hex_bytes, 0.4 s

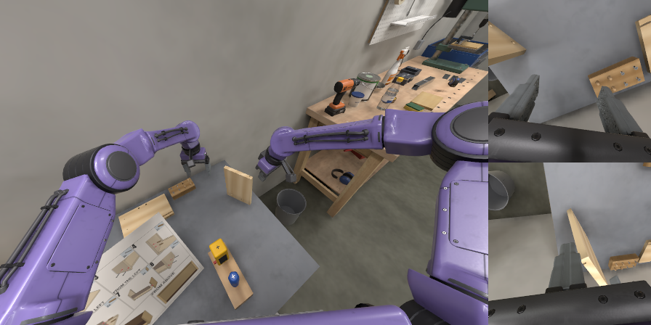R 71 531 408, -22 97 12, -72 -8 -68, 0. L -203 604 492, 4 100 -8, -100 4 0, 82. Base. Camera 764, 0 74 67, 100 0 0

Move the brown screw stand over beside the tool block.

800800800800800800FFF8179A294D72478CB89000800800800
